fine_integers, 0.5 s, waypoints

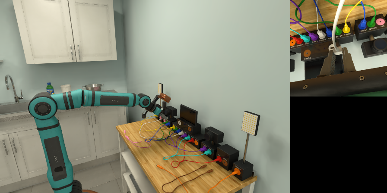R 717 -153 1021, 72 -17 -68, 24 97 0, 18. Camera -49 -910 1482, 60 76 -27, 78 -62 -3
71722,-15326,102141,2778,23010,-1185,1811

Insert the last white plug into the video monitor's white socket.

77880,-20247,97559,2769,22985,-1242,967
